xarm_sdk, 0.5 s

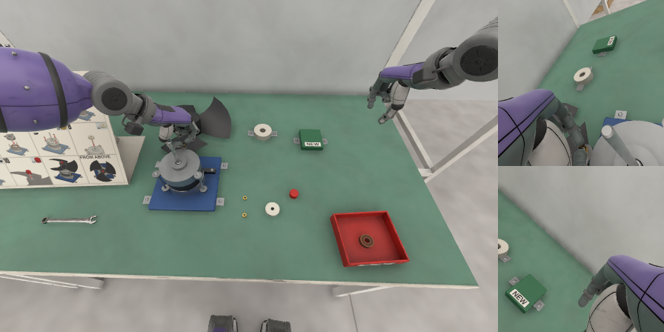R 530 -268 201, 0 0 -100, 97 23 0, 22, tips 15 21 124, 15 73 126, 7 43 74, -10 40 66. L 481 211 93, -7 0 -100, -72 69 5, 0, tips 17 -35 107, 19 -55 108, 7 -44 65, -10 -42 57. Base. Head 4 55. Camera 115 5 536, 57 4 -82, 8 -100 0
right.set_servo_cartesian([529.9, -268.0, 201.4, -179.9, 0.2, 103.2])
right.set_gripper_position(199)
right.move_thumb(14.8, 20.7, 124.4)
right.move_index(15.1, 73.1, 125.7)
right.move_middle(6.7, 43.3, 73.9)
right.move_ring(-9.8, 39.9, 65.8)
left.set_servo_cartesian([480.6, 211.0, 93.4, 177.0, -2.8, -133.9])
left.set_gripper_position(0)
left.move_thumb(16.7, -34.8, 106.7)
left.move_index(19.3, -55.0, 107.7)
left.move_middle(6.5, -44.3, 64.8)
left.move_ring(-9.9, -42.2, 57.2)
base.move(0.0, 0.0, 0.0)
head.move(4.3, 55.1)

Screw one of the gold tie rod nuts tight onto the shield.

right.set_servo_cartesian([530.2, -267.7, 202.4, -180.0, 0.2, 103.2])
right.move_thumb(14.9, 20.5, 124.4)
right.move_index(15.1, 72.2, 125.7)
right.move_middle(6.6, 44.0, 73.3)
right.move_ring(-9.8, 39.9, 65.9)
left.set_servo_cartesian([480.1, 207.6, 92.4, 176.8, -3.1, -181.3])
left.set_gripper_position(4)
left.move_thumb(17.3, -38.8, 105.2)
left.move_index(19.9, -50.3, 105.4)
left.move_middle(6.5, -44.4, 65.5)
left.move_ring(-9.9, -42.2, 57.1)
